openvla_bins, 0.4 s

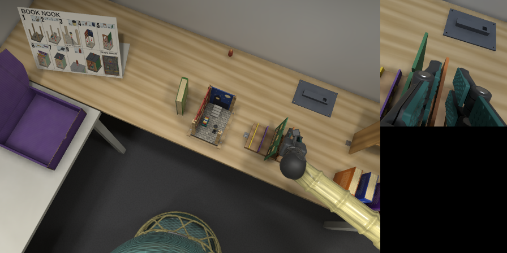R 399 40 1189, 28 -38 88, 92 38 -12, 18. Base. Camera 1332, 0 -29 -96

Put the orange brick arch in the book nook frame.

129 128 132 128 128 128 41 128 128 128
